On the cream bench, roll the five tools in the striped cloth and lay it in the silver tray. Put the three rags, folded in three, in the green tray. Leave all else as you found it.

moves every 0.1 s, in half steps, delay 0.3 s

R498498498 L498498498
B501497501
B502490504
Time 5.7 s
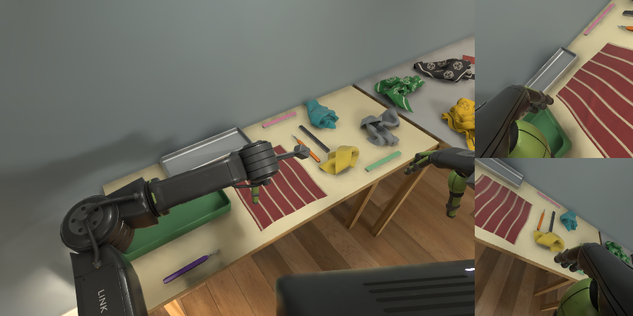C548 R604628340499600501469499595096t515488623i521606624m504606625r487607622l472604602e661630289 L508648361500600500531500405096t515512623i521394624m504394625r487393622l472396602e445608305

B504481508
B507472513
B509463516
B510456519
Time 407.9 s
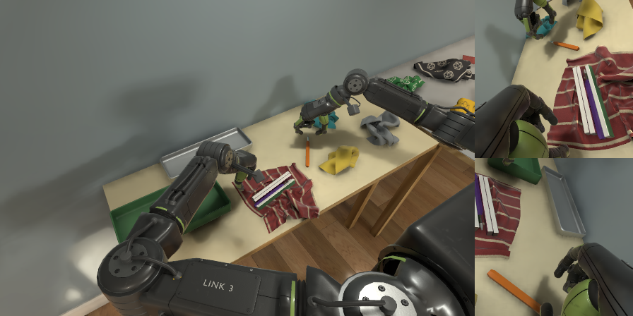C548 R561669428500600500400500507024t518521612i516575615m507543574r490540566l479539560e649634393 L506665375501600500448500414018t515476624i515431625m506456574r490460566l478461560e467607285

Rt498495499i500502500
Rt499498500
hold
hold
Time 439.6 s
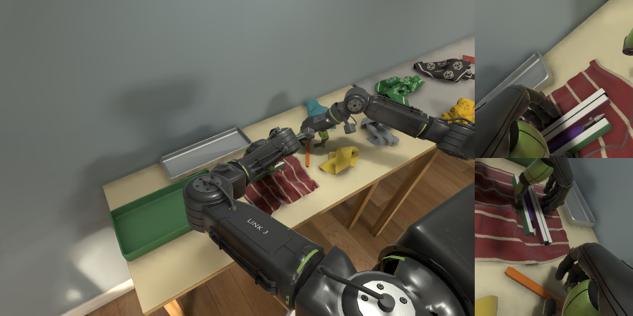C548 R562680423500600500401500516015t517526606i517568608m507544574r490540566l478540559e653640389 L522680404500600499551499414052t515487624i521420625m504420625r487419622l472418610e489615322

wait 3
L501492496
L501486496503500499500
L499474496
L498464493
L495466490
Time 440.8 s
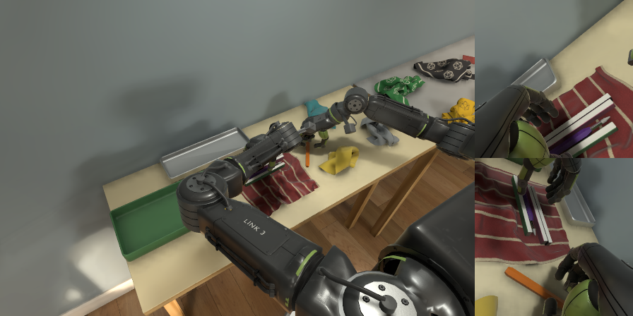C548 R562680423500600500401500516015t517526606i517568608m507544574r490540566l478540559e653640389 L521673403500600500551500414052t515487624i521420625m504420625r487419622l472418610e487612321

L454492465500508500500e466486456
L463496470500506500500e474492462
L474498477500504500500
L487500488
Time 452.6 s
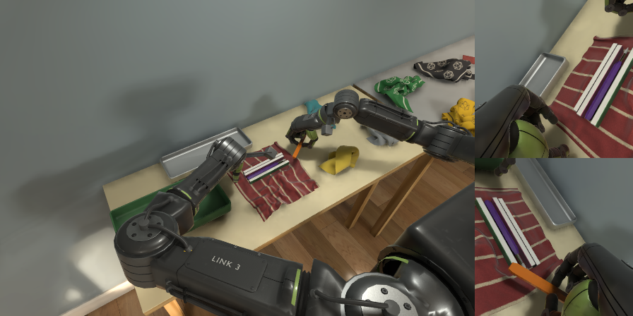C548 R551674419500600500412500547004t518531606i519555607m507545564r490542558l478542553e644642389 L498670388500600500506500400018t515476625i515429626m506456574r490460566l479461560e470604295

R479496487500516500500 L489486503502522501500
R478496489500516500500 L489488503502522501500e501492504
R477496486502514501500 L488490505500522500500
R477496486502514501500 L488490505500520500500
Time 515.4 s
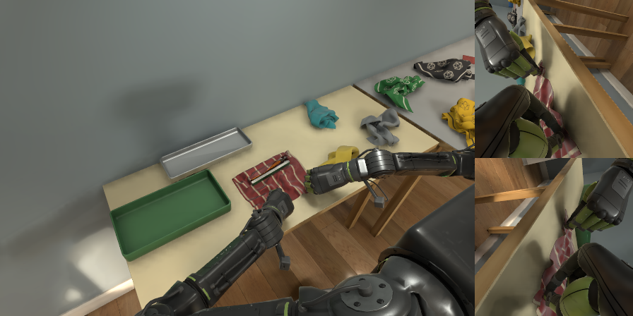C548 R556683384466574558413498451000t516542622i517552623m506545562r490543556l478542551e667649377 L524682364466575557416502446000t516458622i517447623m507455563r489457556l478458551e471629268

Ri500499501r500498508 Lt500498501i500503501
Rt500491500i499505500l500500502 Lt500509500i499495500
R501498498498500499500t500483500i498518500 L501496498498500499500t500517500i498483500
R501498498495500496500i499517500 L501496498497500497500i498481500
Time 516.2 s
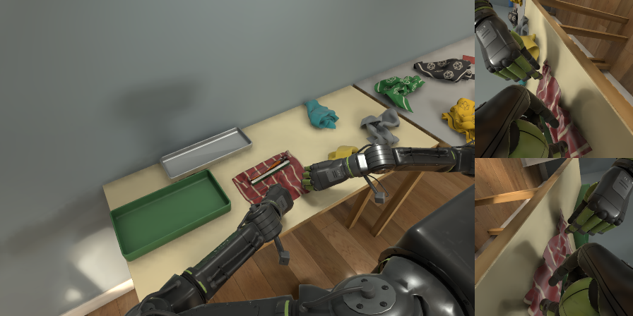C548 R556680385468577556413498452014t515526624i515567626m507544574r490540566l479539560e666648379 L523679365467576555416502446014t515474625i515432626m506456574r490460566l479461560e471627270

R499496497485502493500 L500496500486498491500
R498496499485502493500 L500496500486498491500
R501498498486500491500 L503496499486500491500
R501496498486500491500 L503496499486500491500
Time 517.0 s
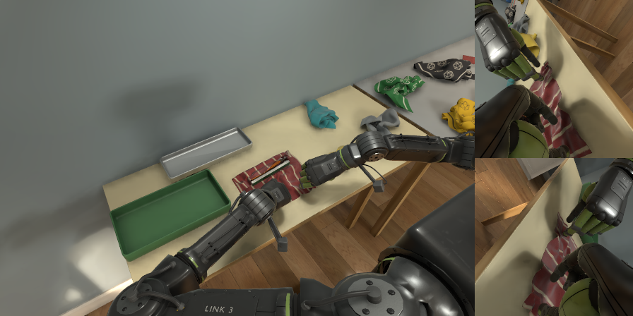C548 R555680384477589540411498453020t515523624i515571625m507544574r490540566l479539560e661645383 L523679364476589539417502444019t515477624i515430626m506456574r490460566l479461560e469621276

R499498497485500493500 L500498500486500491500
R501498498483500493500 L500498500485500489500
R501498498482500492500 L500500500485500489500
R499502497483498493500 L501502498487500489500
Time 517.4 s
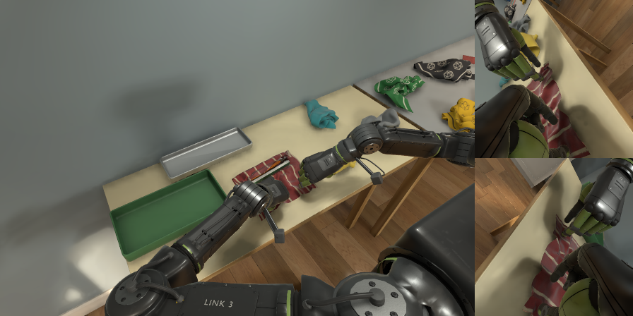C548 R555679384482594530411498454020t515523624i515571625m507544574r490540566l479539560e658644385 L523679364482594529418502443019t515477624i515430626m506456574r490460566l479461560e468618278

R499506497489498494500 L501504498490500491500e501494511
R501508498492500498500 L501506498494500494500
R503510499 L503508499
R503510499 L503510499
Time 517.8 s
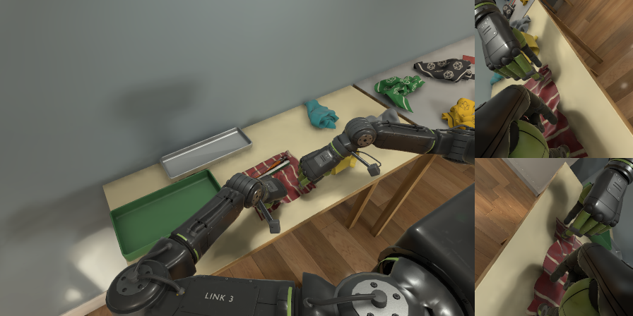C548 R555680383488598517411497454020t515523624i515571625m507544574r490540566l479539560e655643387 L524679364490598519418502443019t515477624i515430626m506456574r490460566l479461560e468617281

R501506498
R500502500
hold
hold
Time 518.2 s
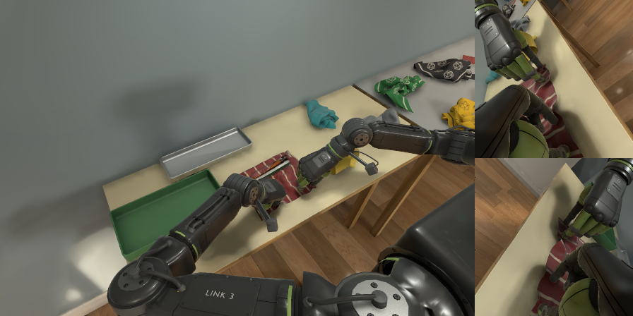C548 R555682383489598514411497454020t515523624i515571625m507544574r490540566l479539560e655643387 L524681364493599516418503443019t515477624i515430626m506456574r490460566l479461560e469617282

hold
R501500498 L500502500
R501502498 L500504500
R500504500 L502506501
R500508500 L500508500
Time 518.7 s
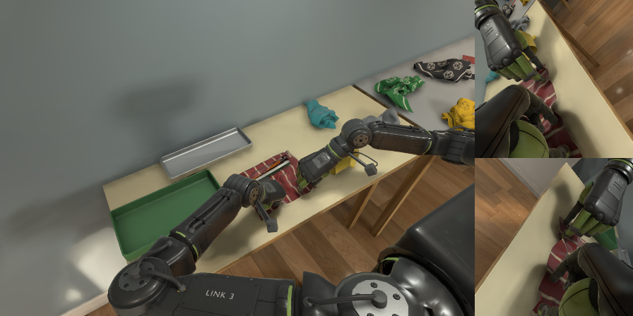C548 R555683383489598514411497454020t515523624i515571625m507544574r490540566l479539560e655644386 L524682364493599516418503443019t515477624i515430626m506456574r490460566l479461560e469617282

hold
R502506501
L500508500500500500500
hold
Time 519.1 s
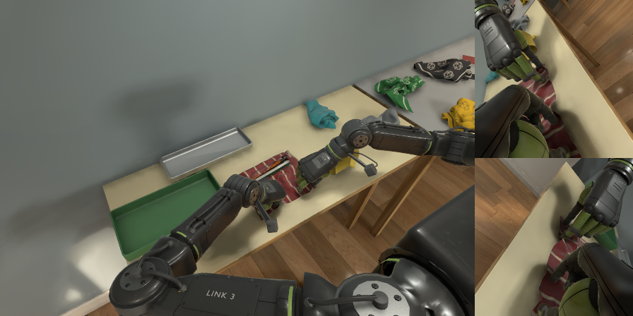C548 R555683383489598514411497455020t515522624i515571625m507544574r490540566l479539560e654644386 L524682364493598516418503443020t515478624i515430626m506456574r490460566l479461560e469617282

hold
hold
R500506500501500498500 L500508500499500502500
R500506500501500496500
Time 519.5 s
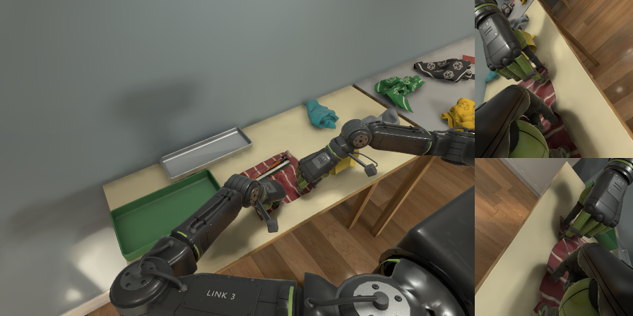C548 R555683383489598515411497455020t515523624i515571625m507544574r490540566l479539560e654644386 L524682364492598516418503443020t515478624i515430626m506456574r490460566l479461560e469617282

R500506500501500496500 L501506498497500501500t500499500
R500506500501500496500 L501506498497500503500
Li500499500
Ri499501500 L499508497
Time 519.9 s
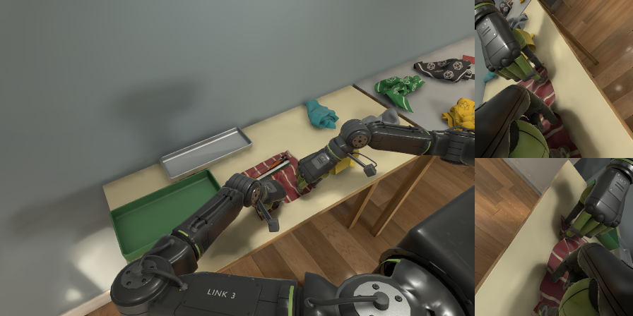C548 R555683383491598515411499455020t515523624i515571625m507544574r490540566l479539560e654644387 L524682364491598515418501443020t515478624i515430626m506456574r490460566l479461560e469617283

Li500498500
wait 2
Rt501502500 Lt500499500i500499500
Rt501503500i500498500 Lt500497500i500503500
R500506500t501507499i501494499m500499498r500501499l500500498 L502506501t501493499i501507499m500500498r500499498l500500498
R498506499t501512498i501489498m500500497r500500497l501500497 Lt501488498i502511498m500500497r500500497
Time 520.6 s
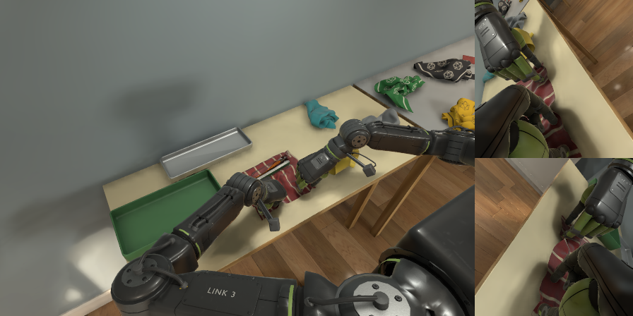C548 R554683383492598516411500454019t515523624i515570625m507544574r490540566l479539560e653644387 L524682364490598515418500443019t515477624i515430625m506456574r490460566l479461560e469617284

R496506499t501512498i501489498m500500497 L502508501t501489498i502511498m500500497l501500497
R497506497t501509498m500500497r500500497l501501497 L503508499t500492498i501509498m500500497r500500497l501499497
R497506495t501507498i501495499m500500497r500500497 L503506499t500495499i500507499m500500497r500500497
R497506495t501506499i500496499m500500497l501501498 L501506498m500500497l500500498
Rm500500497r500500497l500500498 L501508498t500497499i500505499m500500497r500500497l500500498
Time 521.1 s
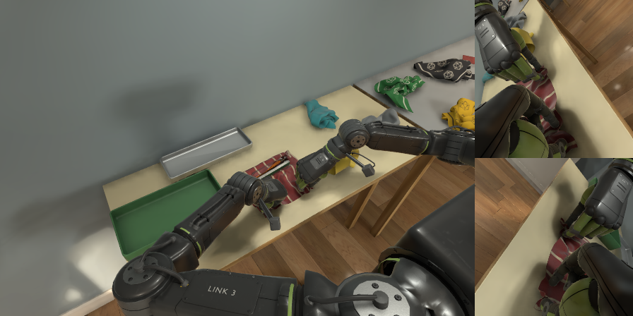C548 R554684383492598516411500455006t515531623i516561624m507544571r490540563l479539557e652644387 L524682365490598515418500443005t516467623i516437624m506456571r491460563l479461558e469617284

R499506496i500497500m500500497l500500498 L501508498t500497499i501505499m500500497l500500498
R497506495t500503500m500500497r500501497l500500498 L501508498m500500497r499499497l500499498
Ri500497500m500500497l500501498 L501508498t500498500m500500497l500499498
R497508497t501504499r500501498 L501508498i500503499m500499498
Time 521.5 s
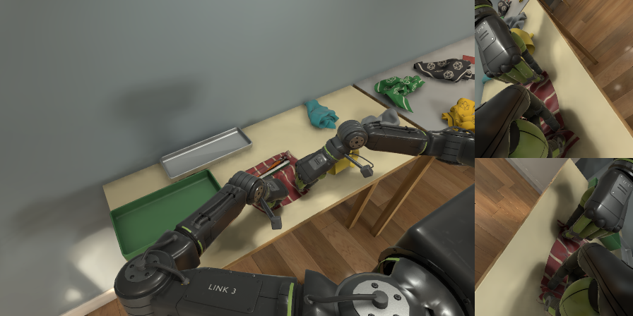C548 R553684383492598516411500455000t515538622i516557622m507544568r490540560l479540554e651644387 L525683366490598515418500443000t516462622i516443623m506456567r491460560l479461555e470618285

R495508494t501505499i500497499m500501498l500501499 L501508496t500498500i500503500r500499499l500499498
R495508494r500501499l500501499 L503508499t500497500m500499499
R497506495 Lr500498499l500499499
Rt502506499r500501499 Lt500495499i500503499
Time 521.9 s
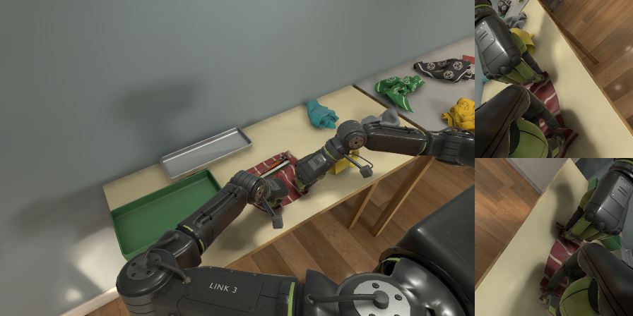C548 R552684382492598516411500455000t515538622i517554623m507544564r490541557l478541552e651644387 L526683366490598515418500443000t516460621i517446622m506456563r490459557l478459552e470618286

Ri501497500r499501499 Li501504499
R501508498 L501508498
Ri501496499
R501508498t501507498i500495499r500501500 L501508496t500494499
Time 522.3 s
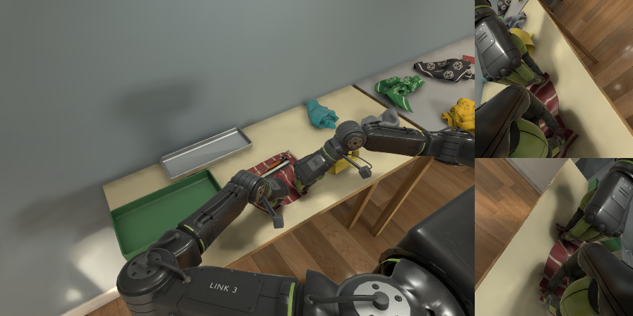C548 R552684382493598516411501455000t514539623i517554623m507545563r490542556l478542551e650644387 L526683366490598515418500443000t516461622i517446623m506455562r490457556l478458551e470618286

hold
R501506498
Rt502509497i501495498 Lt501494498i501505498
L501508498
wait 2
R503504499 L501504498t500493498
R502498501500502500500 L501500498499498497500
R501492503499502502500 L499494502
R499484502499502502500 L499486504501498498500
R499478504499502502500t501507498i500496499 L501478504503498499500i500506498
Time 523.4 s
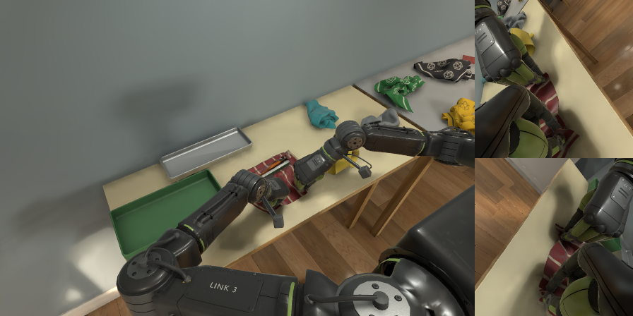C548 R552684382492598516411500455000t514538623i517553623m507545563r490543556l478542551e650644387 L526683366489598514418499443000t516461623i517446623m506455562r490457556l478458551e470618286

R498474506499502502500t501503499i499500500 L498476506t500498499i500503499
R497470510t501502500i500501500m500500502r500499501l501500501 L495472509501498498500t500501500i499500500m500500501r500500501l501500501
R493468510r500499502l501499502 L492470512m500500503r500500502l501501502
R492468512500502500500m500499503r500499502 L491470514500498500500r500501502
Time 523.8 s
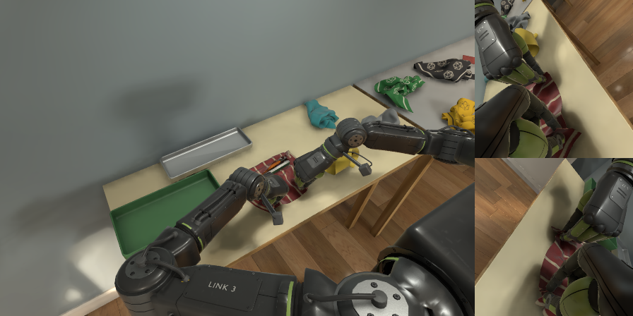C548 R551681383492598515410499456000t514538623i517553624m507545563r490543556l478542551e650644387 L526680367491599514419501442000t516460623i517445624m506455562r490457556l478458551e470617286

R491470514r500500502l500499502 L491470516m500501503r500501502l500501502
R491472516499502502500r500500501 L493474517500498500500t500499500
R490472518499502502500 L491476516
R490472518500502500500 L490476518500498500500
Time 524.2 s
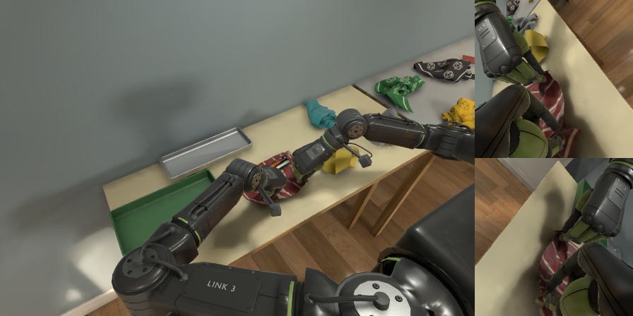C548 R550675385492598515410499457000t515539623i517555624m507544565r490542558l479541553e648641389 L524674370491599514420502441000t515461623i516445624m506455565r490458558l479459552e469615287

R488474519500502500500 L490476520500496500500
R487476521500504500500 L487478521500496500500
R488478524500504500500 L487480521
R486480525499504502500 L489484522502498501500
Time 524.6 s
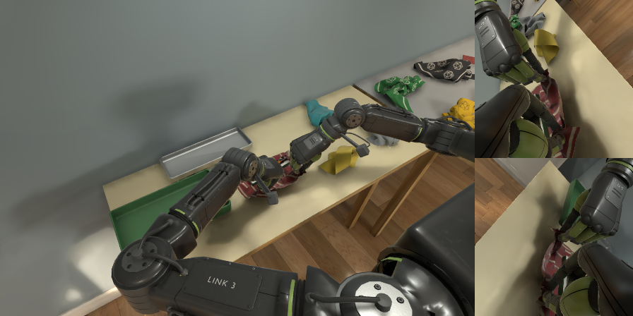C548 R547669389491598515409498459000t515539623i517555624m507544566r490542559l478540554e645639392 L522669374491599514420502440000t515461623i516445624m506456566r490458559l478459554e469613289

R486484525 L488486524500496500500
R486486525500502500500 L486488523
R486488525498502499500 L486488523501496498500
R486488523498502499500 L487490521499496497500e505490518
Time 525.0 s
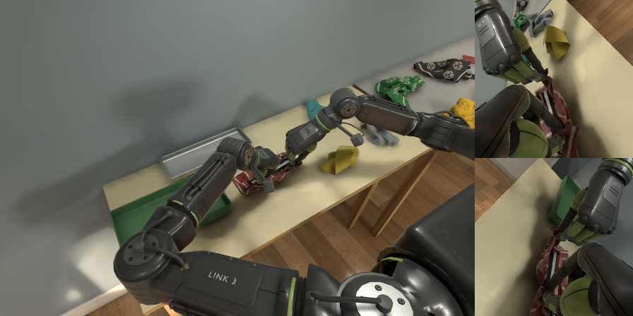C548 R544665395491599515408498461000t515539623i517555624m507544566r490542559l478540554e641636393 L519665379491599514422502438000t515461623i516445624m506456566r490458559l478459554e470611292

R487492521498504499500 L488492519e505494516
R490494518 L491494516498498499500e505498512
R491494514498502499500 L494496513
R494496511 L495496509
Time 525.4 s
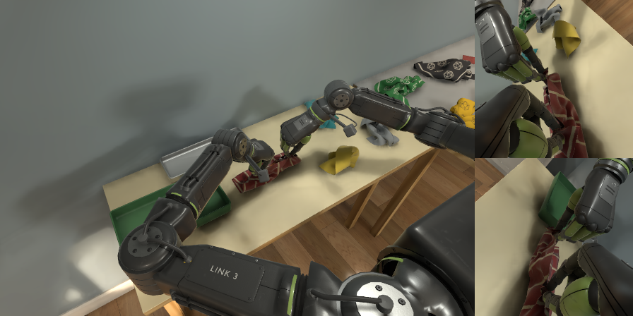C548 R541662400492599514407498462000t515539623i517555624m507544566r490542559l478540554e637634394 L516663383492599513423503436000t515461623i516445624m506456566r490458559l478459554e471610295

R496496507 L496496507500498500500
hold
R500498500500500500500 L502498501500500500500
R503498499
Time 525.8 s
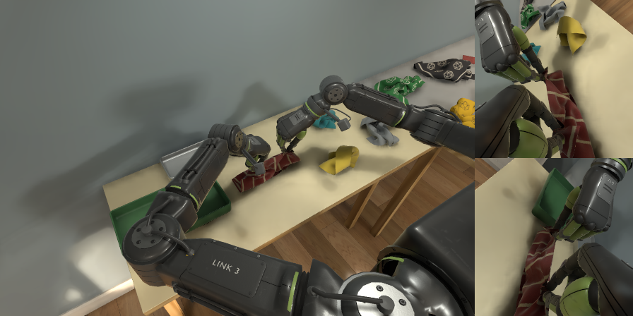C548 R538662404493599512407498464000t515539623i517555624m507544566r490542559l478540554e634633395 L513662387493599512424502435000t515461623i516445624m506456566r490458559l478459554e472610297

hold
hold
hold
R499498502 L499498502
R496498505498500499500 L496498505498500499500
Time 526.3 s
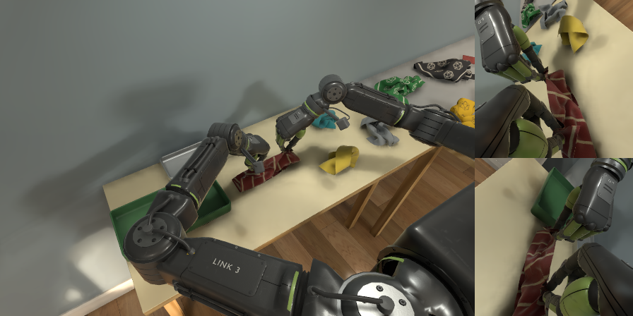C548 R538661405493599512407498464000t515539623i517555624m507544566r490542559l478540554e634633395 L513662388493599512425502434000t515461623i516445624m506456566r490458559l478459554e472610298

R495498509496500499500 L496498507
R494498511496502499500 L494498511499498497500
R491498514496502499500 L494498513497498497500
R491500516496502499500 L491500516495498496500
R488502519496502499500 L490500520495498496500
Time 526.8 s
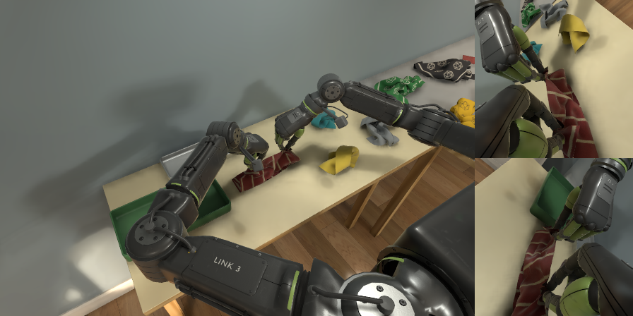C548 R537662406494599511407498464000t515539623i517555624m507544566r490542559l478540554e632632395 L512662389493599511425502434000t515461623i516445624m506456566r490458559l478459554e472610299

R487502521494502498500 L487502521494498498500
R487502521493502496500 L489502522494498498500
R489506522495502496500 L490504520495498496500
R488506519494502498500 L490504518495498496500
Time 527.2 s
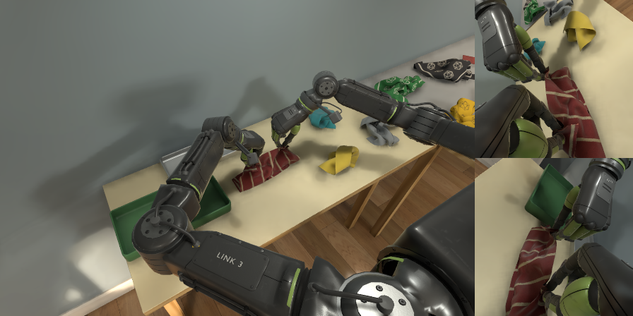C548 R535662410495600508406498466000t515539623i517555624m507544566r490542559l478540554e629631395 L510663393496600507426502433000t515461623i516445624m506456566r490458559l478459554e474611303

R488508517494502498500 L490506518495498496500
R491512516493502496500 L490510518495496496500
R493516517493504496500 L491516516492496498500
R491518516495504496500 L491518516492498498500
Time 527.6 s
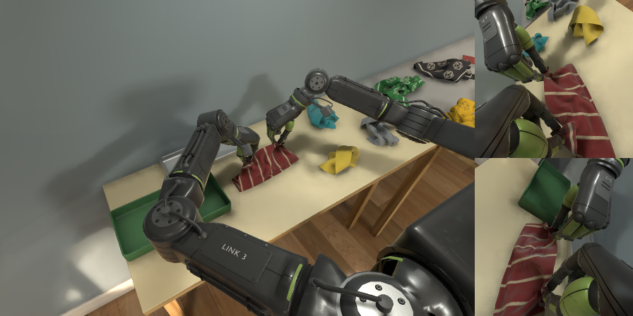C548 R532664415498600503405499468000t515539623i517555624m507544566r490542559l478540554e622629395 L508664397498600503427501432000t515461623i516445624m506456566r490458559l478459554e477612308

R491520516495502496500 L493518515495498496500
R492520512493502496500 L493518515495496496500
R493520510493502496500 L492520512493498496500
R493520510495502496500 L493520508494498498500
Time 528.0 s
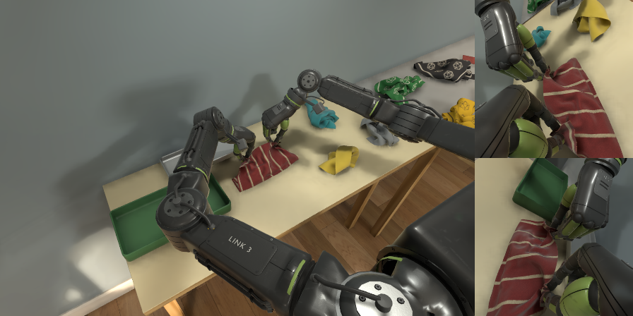C548 R530667418501600498405500470000t515539623i517555624m507544566r490542559l478540554e616628394 L505667401501600498428499430000t515461623i516445624m506456566r490458559l478459554e481614313

R495522509496502499500 L496520507494498498500
R496520505496502499500 L498516506494498498500
R497518503497502497500 L498514506496498499500
R499514502497502497500 L499512504498500499500
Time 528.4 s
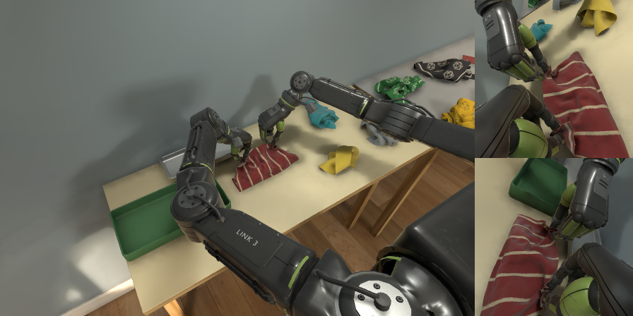C548 R528672421504600493404502471000t515539623i517555624m507544566r490542559l478540554e609625392 L504672404505600493429498429000t515461623i516445624m506456566r490458559l478459554e486616318

R500512500 L500510500498500499500
R501508498498500499500 L501506498498498499500
R501504498 L503504499
hold
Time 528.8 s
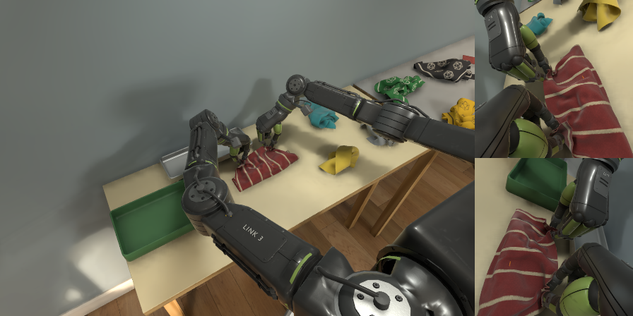C548 R527678423507599489404503472000t515539623i517555624m507544566r490542559l478540554e604624390 L503677406506599489430497429000t515461623i516445624m506456566r490458559l478459554e490617322

L501498498500500500500
R503498497
hold
hold
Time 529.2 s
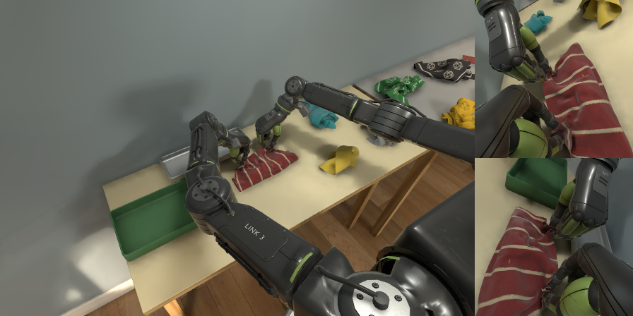C548 R527679423507599488404503472000t515539623i517555624m507544566r490542559l478540554e601623389 L503678406507599488431496428000t515461623i516445624m506456566r490458559l478459554e491618323

hold
R504496495
L503496497
R506496495
hold
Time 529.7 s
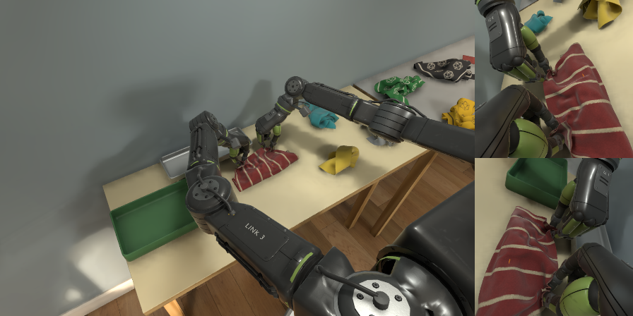C548 R527679423507599488404503472000t515539623i517555624m507544566r490542559l478540554e601623389 L502678406507599488430496428000t515461623i516445624m506456566r490458559l478459554e491618323

hold
hold
R501502496 L503504497
R501508496 L504510495
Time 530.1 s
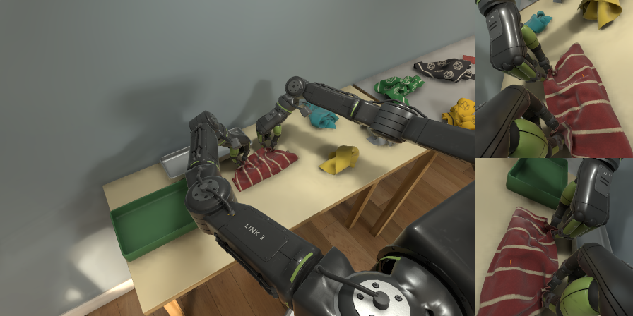C548 R527679423507599488404503472000t515539623i517555624m507544566r490542559l478540554e602624390 L503678406507599488430496428000t515461623i516445624m506456566r490458559l478459554e491618323

R504512495 L504512495
R504510495 L501510496500502500500
hold
L503500497
hold
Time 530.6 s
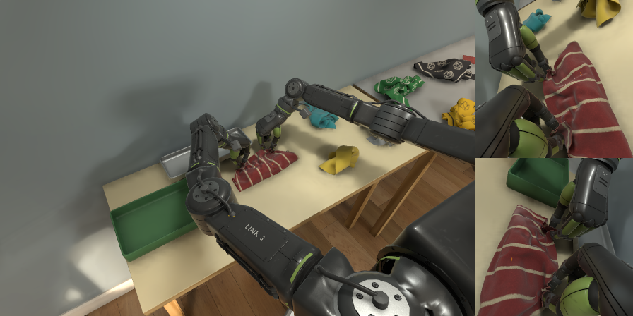C548 R527681423507599488404503472000t515539623i517555624m507544566r490542559l478540554e602624389 L503680405507599488431496428000t515461623i516445624m506456566r490458559l478459554e492619323

hold
R505498497i500499500m499500501r500500501 L499498496m500500501
R509498499t500497500i499503501m499500502r500500502l501500501 L498496493t500503501i500497501m500500502r500500502l501500502
R511498499t500490501i499509501m500501504r500499504l500500502 L498496493t500510501i499491501m500500505r500502503l501501504
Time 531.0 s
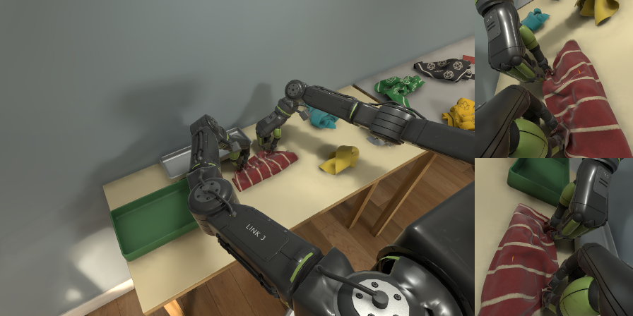C548 R527682423507599488404503472000t515539623i517555624m507544566r490542559l478540554e602625389 L503681405507599488430496429000t515461623i516445624m506456566r490458559l478459554e492619323

R511496499t500486501i499514501m500500504r500500504l501498503 L498496493t500514501i499487501r500503504l500500503
R509496499t500488501m500501504l501498503 L498498493t500512501i499489501m500499504r500502504l500500503
R509498499m500500502r500500502l501499503 L496498492m500500502r500500502l500500502
R509498499i499502500m500500502l500500502 L496498492m500500502r500499501
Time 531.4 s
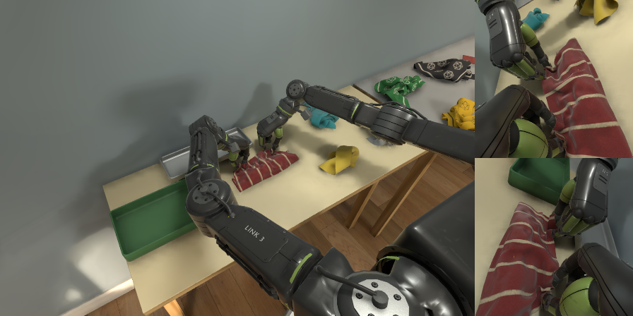C548 R528682423507599488404503472003t515534624i516560625m506544569r490541562l478540555e603625389 L502681405507599488430496429003t515466624i516440625m506457570r490460562l479460556e491619323

R509496499r500499501 L498496493t500501500m500500502r500499501
Rm500500502r500499501l500500501 L500496494l500501501
Lm500500501r500499501
R503498497m500499501r500499501
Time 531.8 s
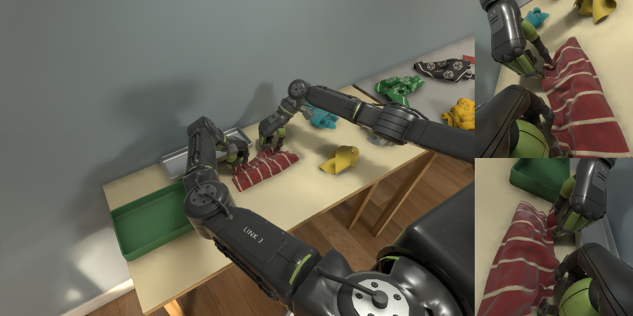C548 R530682423507599488404503472017t515525624i515569625m506544572r490541565l479539559e605626390 L501681404507599488430496429017t515476625i515431625m506456573r490460564l479460559e490620322

Rr500500501 Lr500500501
L503498499
hold
hold
R501490498502500501500 L500490500502500501500e501490504
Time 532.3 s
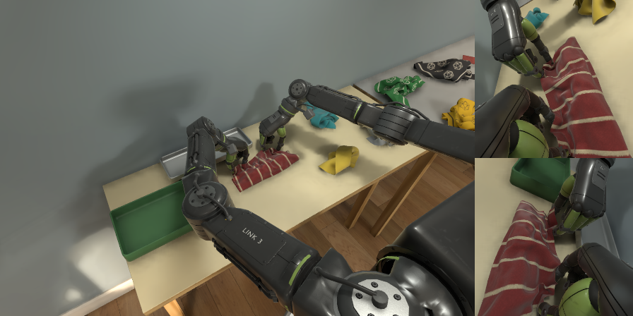C548 R530682423507599488404503472017t515524624i515569625m507543574r490540566l479539559e605626390 L501681403507599488430496429017t515476624i515431626m506456574r490460566l478461560e490620321

R499484502504500501500 L499484502504500501500
R499476504505500504500 L496476505506498502500
R499470504507502504500 L496472507507498504500
R501466503509502505500 L499466504509498505500
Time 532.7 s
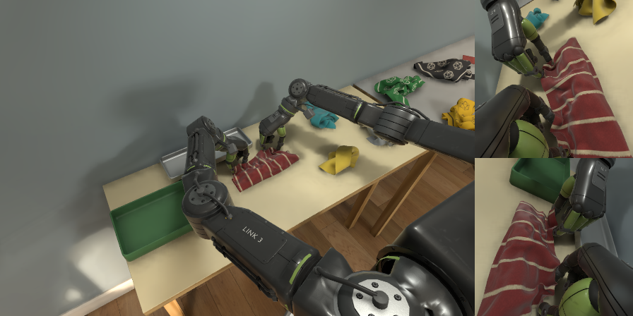C548 R530681424507599489404503472017t515524624i515569625m507543574r490540566l479539559e606626390 L500680404507599489430497429017t515476624i515431626m506456574r490460566l478461560e490619321

R504466499511502506500 L501464498511498506500
R507466498511504506500e536500513 L499464496511496506500
R511466497510504507500 L500468494510494507500
R517466499510506507500 L500470492510492507500
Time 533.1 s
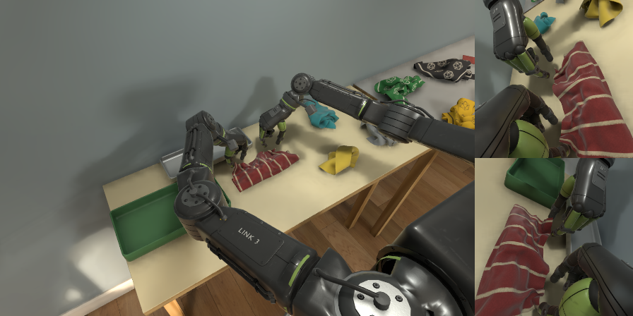C548 R529676425504600494404502473017t515524624i515569625m507543574r490540566l479539559e609626392 L500675405504600494431498428017t515476624i515431626m506456574r490460566l478461560e487616319

R520470498511510506500 L501472490511492506500
R525472495509512505500 L500474487511490506500
R528476492508512507500 L501476484511488506500
R528480492508512507500 L502480482509488505500e479484473
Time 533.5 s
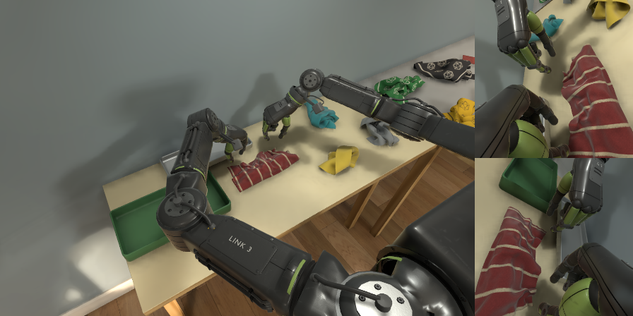C548 R531669425499600502403499477017t515524624i515569625m507543574r490540566l479539559e619627395 L499668405499600502434501425017t515476624i515431626m506456574r490460566l478461560e481613313

R524484491507510504500 L503486482508490502500e483486474
R519488493503508503500 L505490485506492502500
R514492494501506503500 L504494489504494501500
L502496494
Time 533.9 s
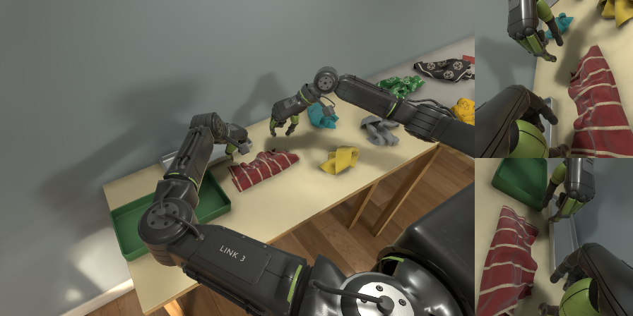C548 R536664424494599509401496485017t515524624i515569625m507543574r490540566l479539559e630630396 L499663402495599509440504420017t515476625i515431626m506456574r490460566l478461560e476610305

R503498497
R503498499
hold
hold
